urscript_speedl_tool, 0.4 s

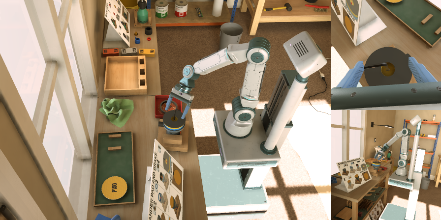R 84 1303 1081, -34 79 -51, -84 0 55, 90. Base. Camera 1530, 2 77 64, 100 -2 0

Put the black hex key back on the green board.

speedl(in_tool([-0.007, -0.002, 0.007, 0.01, 0.67, -0.05]), a=5)
rq_move(175)
set_base([0.000, 0.000, 0.000])
